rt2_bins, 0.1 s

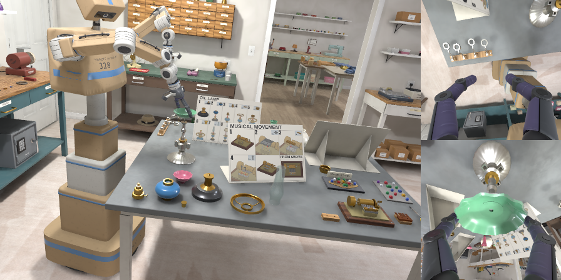R 523 7 277, 30 32 -90, -72 69 1, 113, tips 0 -64 147, 0 65 147. L 299 288 392, 0 1 -100, 9 -100 -1, 52, tips 0 35 145, 0 -34 146. Base. Camera 1019 -1553 766, -20 91 -36, 96 25 10

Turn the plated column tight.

0 128 128 128 128 128 128 57 128 128 128 128 128 128 128 128 128 128 128 128 151 128 128 128 128 128 128 128 128 128
